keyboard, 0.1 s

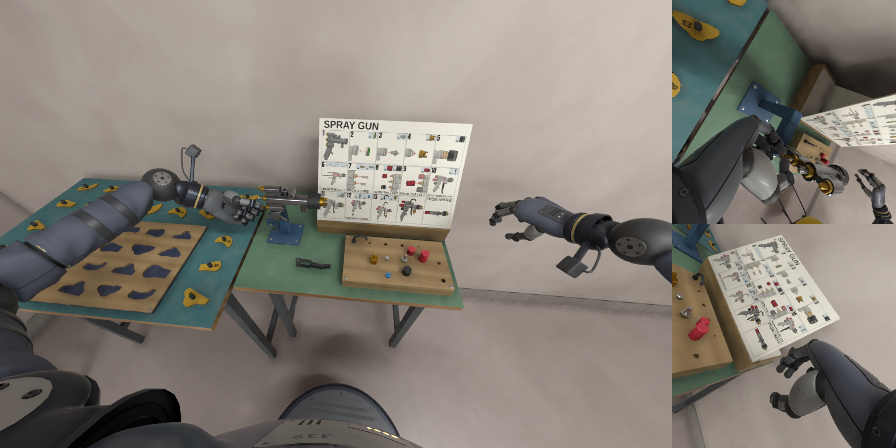R 419 421 369, 4 91 41, -51 -33 79, 30, tips 15 24 125, 24 69 126, 6 69 125, -10 40 66, -22 39 59. L -190 408 426, 98 7 -20, -4 -87 -50, 0, tips 17 -35 106, 19 -55 108, 6 -45 64, -10 -42 58, -22 -41 53. Base. Camera 1393, 0 74 67, 100 0 0

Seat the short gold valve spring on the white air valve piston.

-
